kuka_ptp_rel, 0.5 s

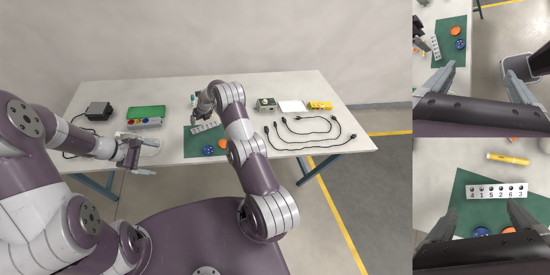R joints -4 79 -23 81 9 29 158, 631 -127 136, 24 9 -97, 33 -94 -1, 94. L joints 13 9 22 125 58 48 5, 343 110 305, 5 -64 -77, -91 29 -30, 94. Torso joints 863. Camera 13 -16 875, 55 -13 -83, -23 -97 0

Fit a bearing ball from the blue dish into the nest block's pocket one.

END
